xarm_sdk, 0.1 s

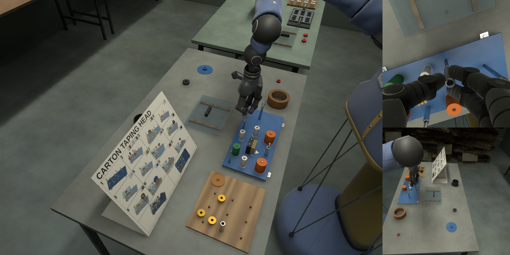R 594 -81 147, -5 -3 -100, -66 -75 6, 1, tips 0 -12 177, 15 11 178, -15 11 178. Base. Camera 760 756 903, 5 -69 -73, -100 -8 0
arm.set_servo_cartesian([593.5, -81.2, 146.7, 176.8, 0.9, -41.1])
arm.set_gripper_position(6)
arm.move_thumb(0.0, -12.3, 176.6)
arm.move_index(15.2, 11.4, 178.0)
arm.move_middle(-15.2, 11.3, 178.4)
base.move(0.0, 0.0, 0.0)

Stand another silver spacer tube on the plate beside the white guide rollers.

arm.set_servo_cartesian([592.6, -82.2, 139.6, 176.9, 0.9, -41.1])
arm.set_gripper_position(2)
arm.move_thumb(0.0, -7.5, 174.7)
arm.move_index(15.2, 8.8, 176.7)
arm.move_middle(-15.2, 7.5, 177.1)
base.move(0.0, 0.1, 0.0)
